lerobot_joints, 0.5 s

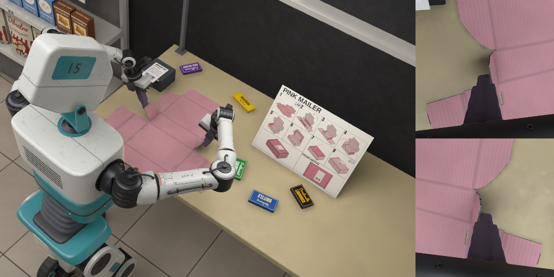R joints 80 36 -89 73 -86 69 -149, 579 -169 59, 9 27 -96, 9 -96 -26, 0. L joints 96 36 -115 82 -74 54 -137, 559 155 60, 12 -27 -96, 3 -96 28, 0. Torso joints 366. Base. Camera -507 -813 1635, 55 32 -77, 62 -78 11
{"right_j1.pos": 80.3, "right_j2.pos": 35.9, "right_j3.pos": -89.3, "right_j4.pos": 73.5, "right_j5.pos": -86.2, "right_j6.pos": 69.4, "right_j7.pos": -149.1, "right_grip.pos": 0, "left_j1.pos": 96.3, "left_j2.pos": 35.5, "left_j3.pos": -115.4, "left_j4.pos": 82.4, "left_j5.pos": -73.6, "left_j6.pos": 53.6, "left_j7.pos": -137.0, "left_grip.pos": 0, "t1.pos": 365.7, "forward.pos": 0.0, "left.pos": 0.0, "turn_left.pos": 0.0}

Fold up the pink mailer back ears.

{"right_j1.pos": 80.0, "right_j2.pos": 30.3, "right_j3.pos": -91.9, "right_j4.pos": 76.5, "right_j5.pos": -90.7, "right_j6.pos": 64.2, "right_j7.pos": -139.9, "right_grip.pos": 0, "left_j1.pos": 95.3, "left_j2.pos": 27.2, "left_j3.pos": -116.4, "left_j4.pos": 81.9, "left_j5.pos": -78.5, "left_j6.pos": 49.0, "left_j7.pos": -127.2, "left_grip.pos": 0, "t1.pos": 366.3, "forward.pos": 0.0, "left.pos": 0.0, "turn_left.pos": 0.0}
